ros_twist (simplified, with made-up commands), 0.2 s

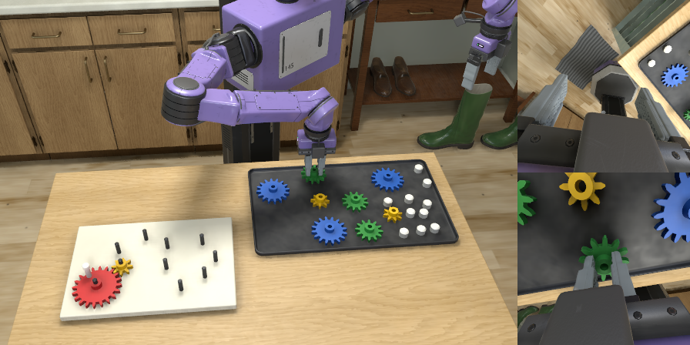R 370 -187 911, 0 0 -100, -62 -79 0, 22. L 556 211 1124, 0 0 -100, 0 -100 0, 94. Base. Camera 1094 -1007 1912, -55 48 -68, 66 75 -1

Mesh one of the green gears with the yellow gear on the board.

right_twist: {linear: {x: -0.016, y: -0.075, z: 0.176}, angular: {x: 0.00, y: 0.00, z: -0.02}}
right_gripper: {position: 0.000}
left_twist: {linear: {x: 0.000, y: 0.000, z: 0.000}, angular: {x: 0.00, y: 0.00, z: 0.00}}
left_gripper: {position: 0.094}
cmd_vel: {linear: {x: 0.000, y: 0.000}, angular: {z: 0.00}}
